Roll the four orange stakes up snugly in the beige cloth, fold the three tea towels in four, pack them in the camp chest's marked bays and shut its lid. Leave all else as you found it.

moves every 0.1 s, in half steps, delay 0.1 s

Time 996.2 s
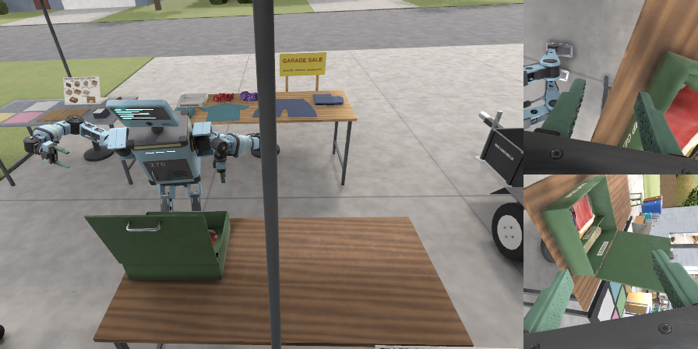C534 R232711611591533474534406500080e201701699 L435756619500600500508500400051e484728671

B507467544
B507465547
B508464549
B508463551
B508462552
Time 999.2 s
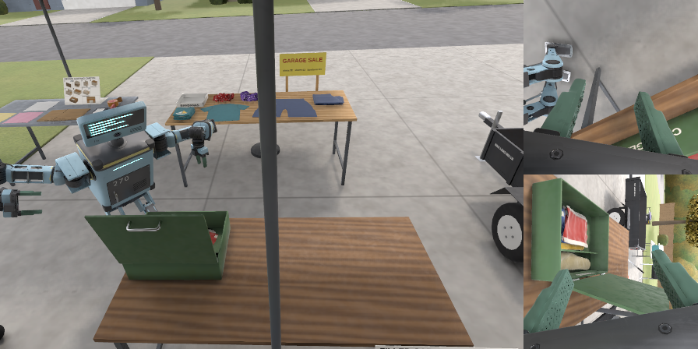C534 R249711521586533539526406522080e169701568 L398756658500600500571500429051e402728730

B501492510
B501492511
B501492512
B502491512
B502490513
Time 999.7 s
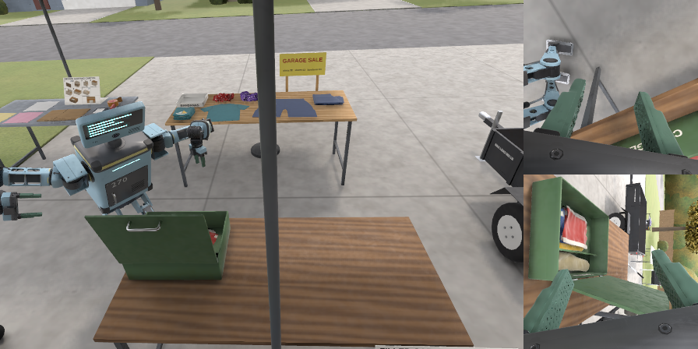C534 R252711517584533543525406523080e170701560 L395756660500600500574500432051e396728732

B502490514
B502490514
B502490514
B501489514
B501489514
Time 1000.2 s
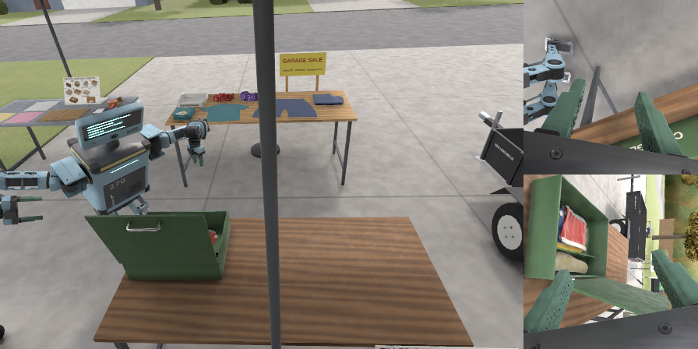C534 R256711511582533547524406524080e172701549 L392756662500600500577500436051e388728733

B502489514
B502490514
B502490514
B502490514
B502490513
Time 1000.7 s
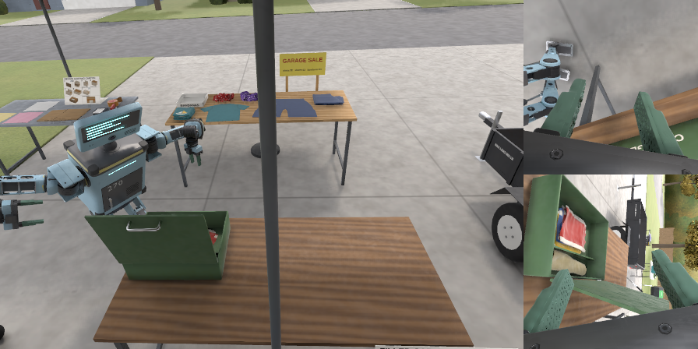C534 R260711505579533551522406526080e174701539 L388756663500600500580500440051e380728735

B501491513
B501491512
B501492511
B501493510
B501493509
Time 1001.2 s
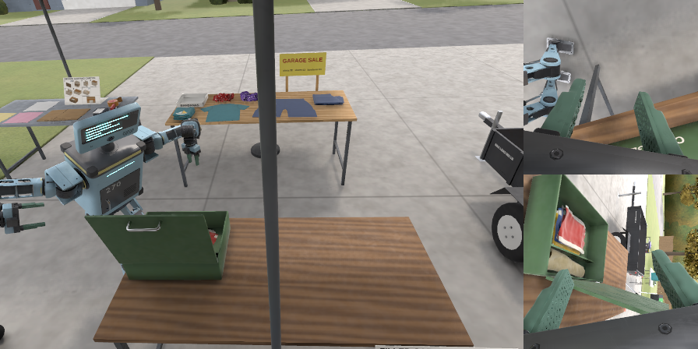C534 R264711501577533555521406527080e176701531 L384756664500600500583500444051e374728735

B501494508
B501495507
B501496506
B501496505
B501497504
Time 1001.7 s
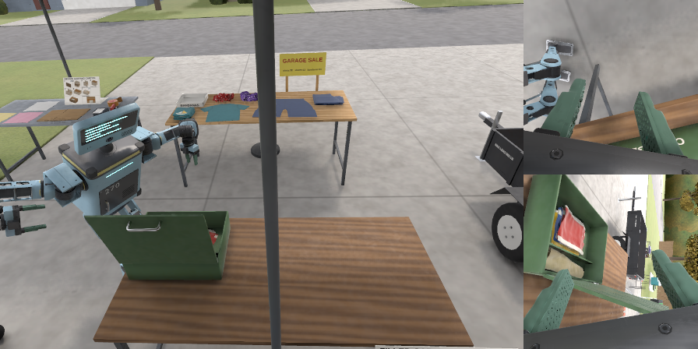C534 R267711498575533557520406527080e178701526 L382756665500600500584500446051e370728736

hold
hold
hold
hold
hold
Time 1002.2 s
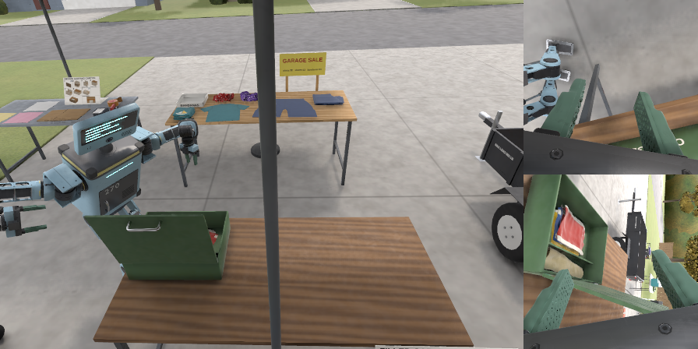C534 R267711498575533557520406527080e178701526 L382756665500600500585500447051e370728735

hold
hold
hold
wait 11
B500497503
B499491508
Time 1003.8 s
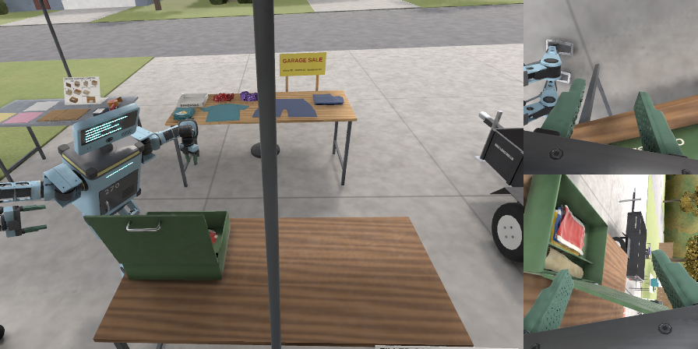C534 R267711498575533558520406527080e178701525 L382756665500600500585500447051e369728735

B499485514
B499481519
B498476523
B498472526
B498469529
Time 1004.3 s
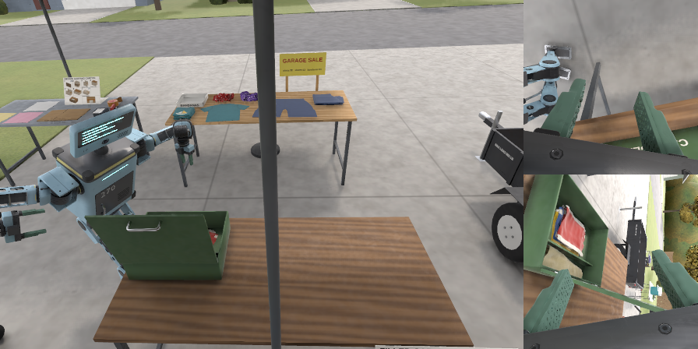C534 R271711489570533563518406529080e180701510 L372756664500600500589500454051e355728734

B498467532
B498465534
B498463535
B498463535
B498464534
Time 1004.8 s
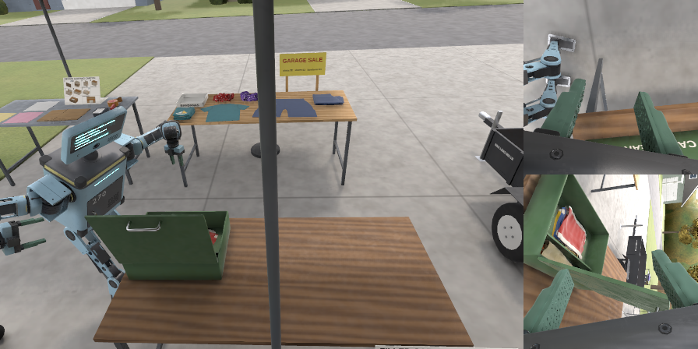C534 R278711475562533571514406531080e185701484 L357756662500600500594500465051e330728729

B498466533
B499468531
B499471528
B498474524
B498479520
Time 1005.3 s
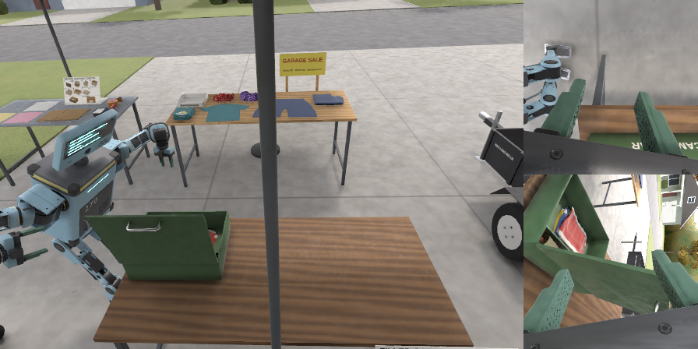C534 R286711463553533578511406532080e193701462 L343756658500600500597500476051e310728721

B499484516
B499489511
B500494506
hold
hold
